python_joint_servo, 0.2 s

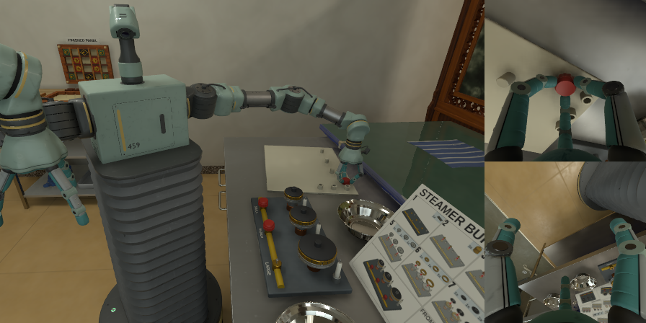R joints 108 56 -75 122 -119 140 108, 367 -264 317, 0 0 -100, 0 100 0, 142, tips 0 -82 147, 71 41 147, -71 41 147. L joints 68 84 -89 53 -104 85 -35, 315 746 32, 0 0 -100, 93 38 0, 29, tips 0 23 146, 20 -12 146, -18 -11 145. Torso joints 350. Base. Camera 928 -228 641, -73 51 -45, 57 82 2
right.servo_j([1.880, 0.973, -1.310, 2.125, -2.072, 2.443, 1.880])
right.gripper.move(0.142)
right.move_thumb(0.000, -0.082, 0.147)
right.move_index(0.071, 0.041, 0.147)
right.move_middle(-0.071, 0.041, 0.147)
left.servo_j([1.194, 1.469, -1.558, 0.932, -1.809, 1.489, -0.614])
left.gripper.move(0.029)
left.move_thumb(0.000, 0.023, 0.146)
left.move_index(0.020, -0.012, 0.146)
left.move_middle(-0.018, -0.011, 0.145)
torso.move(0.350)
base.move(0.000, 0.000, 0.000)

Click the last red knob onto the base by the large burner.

left.servo_j([1.203, 1.472, -1.555, 0.937, -1.821, 1.501, -0.614])
left.gripper.move(0.013)
left.move_thumb(0.000, -0.009, 0.125)
left.move_index(-0.019, 0.011, 0.112)
left.move_middle(0.019, 0.011, 0.112)
